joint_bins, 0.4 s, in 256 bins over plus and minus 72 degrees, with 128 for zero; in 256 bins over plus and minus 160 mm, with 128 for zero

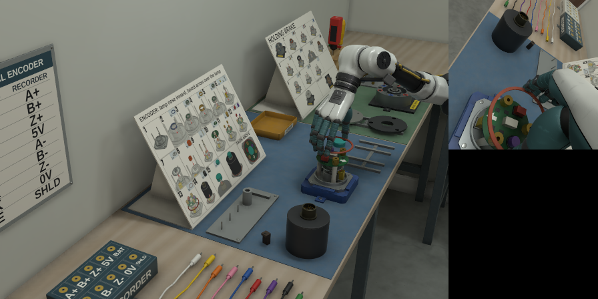R joints 12 30 110 51 -86 -26, 465 -290 134, 0 0 -100, 75 66 0, 94, tips 16 -6 125, 21 102 125, 4 103 126, -13 99 122, -28 97 106. Torso joints 453. Base. Camera 1015 934 797, -18 -87 -46, -98 20 0

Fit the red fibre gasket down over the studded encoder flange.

128 126 126 126 129 127 211 128 128 128 128 128 128 128 128 128 128 128 128 128 128 128 128 128 128 128
